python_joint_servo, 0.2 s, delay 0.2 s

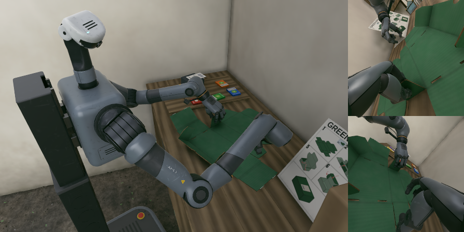R joints 24 34 2 91 74 -84 -49, 609 -273 891, 9 18 -98, 46 86 20, 33, tips 17 13 110, 27 80 112, 6 44 75, -13 40 67. L joints 38 23 -38 94 48 -66 -31, 618 -9 866, 26 3 -97, -25 97 -4, 0, tips 16 -36 123, 24 -49 124, 6 -53 124, -13 -57 121. Torso joints 635. Base. Camera -70 -776 1613, 41 71 -57, 84 -53 -6
right.servo_j([0.415, 0.596, 0.040, 1.586, 1.287, -1.468, -0.852])
right.gripper.move(0.033)
right.move_thumb(0.017, 0.013, 0.110)
right.move_index(0.027, 0.080, 0.112)
right.move_middle(0.006, 0.044, 0.075)
right.move_ring(-0.013, 0.040, 0.067)
left.servo_j([0.665, 0.396, -0.658, 1.636, 0.845, -1.146, -0.543])
left.gripper.move(0.000)
left.move_thumb(0.016, -0.036, 0.123)
left.move_index(0.024, -0.049, 0.124)
left.move_middle(0.006, -0.053, 0.124)
left.move_ring(-0.013, -0.057, 0.121)
torso.move(0.635)
base.move(0.000, 0.000, 0.000)

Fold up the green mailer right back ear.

right.servo_j([0.416, 0.596, 0.040, 1.583, 1.288, -1.468, -0.854])
right.move_thumb(0.018, 0.013, 0.110)
right.move_ring(-0.013, 0.040, 0.066)
left.servo_j([0.703, 0.429, -0.624, 1.572, 1.016, -1.161, -0.737])
left.gripper.move(0.001)
left.move_thumb(0.019, -0.054, 0.117)
left.move_index(0.023, -0.038, 0.119)
left.move_middle(0.006, -0.049, 0.122)
left.move_ring(-0.014, -0.055, 0.120)
